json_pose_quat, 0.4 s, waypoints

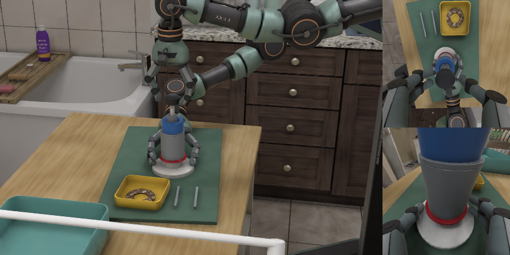R 659 46 34, 33 85 -41, 94 -32 10, 84, tips 0 -51 145, 12 50 146, -12 50 147. L 662 47 210, 0 0 -100, 82 -58 0, 48, tips 0 33 145, 12 -32 146, -12 -32 147. Base. Camera 1071 1344 757, -30 -85 -42, -94 34 0
{"right": {"position": [0.659, 0.046, 0.034], "rotation": [0.281, -0.664, -0.513, -0.465], "gripper": 0.084, "thumb": [0.000, -0.051, 0.145], "index": [0.012, 0.050, 0.146], "middle": [-0.012, 0.050, 0.147]}, "left": {"position": [0.662, 0.047, 0.210], "rotation": [0.001, 0.888, 0.461, 0.000], "gripper": 0.048, "thumb": [0.000, 0.033, 0.145], "index": [0.012, -0.032, 0.146], "middle": [-0.012, -0.032, 0.147]}, "base": [0.000, 0.000, 0.000]}

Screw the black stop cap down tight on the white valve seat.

{"right": {"position": [0.657, 0.045, 0.025], "rotation": [0.277, -0.666, -0.516, -0.462], "thumb": [0.000, -0.052, 0.145], "index": [0.012, 0.051, 0.147]}, "left": {"position": [0.664, 0.048, 0.208], "rotation": [-0.001, 0.836, 0.548, -0.001], "thumb": [0.000, 0.033, 0.146]}}
